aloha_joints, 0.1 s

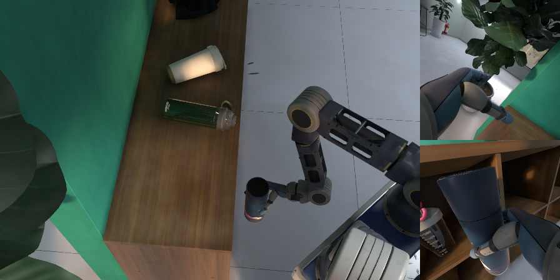R joints -10 84 7 124 -25 -89 51, 560 97 475, 12 86 -50, 99 -13 1, 69, tips 12 -2 105, 16 81 106, 2 78 106, -11 78 103. L joints 96 21 -13 147 102 85 -80, 315 477 860, 99 -10 -14, -10 -100 1, 81, tips 13 10 103, 18 -89 104, 3 -89 105, -11 -90 102. Torso joints 314. Camera 174 586 1845, 42 -33 -85, -64 -77 -2
[1.679, 0.367, -0.231, 2.560, 1.783, 1.487, -1.405, 1.00, 0.013, 0.010, 0.103, 0.018, -0.089, 0.104, 0.003, -0.089, 0.105, -0.011, -0.090, 0.102, -0.167, 1.469, 0.118, 2.170, -0.442, -1.555, 0.882, 0.85, 0.012, -0.002, 0.105, 0.016, 0.081, 0.106, 0.002, 0.078, 0.106, -0.011, 0.078, 0.103, 0.314]

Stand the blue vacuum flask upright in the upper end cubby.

[1.679, 0.368, -0.231, 2.560, 1.783, 1.487, -1.405, 1.00, 0.013, 0.010, 0.103, 0.018, -0.089, 0.104, 0.003, -0.089, 0.105, -0.011, -0.090, 0.102, -0.174, 1.459, 0.148, 2.116, -0.432, -1.504, 0.908, 0.67, 0.013, 0.025, 0.106, 0.016, 0.070, 0.108, 0.003, 0.068, 0.105, -0.010, 0.072, 0.103, 0.314]
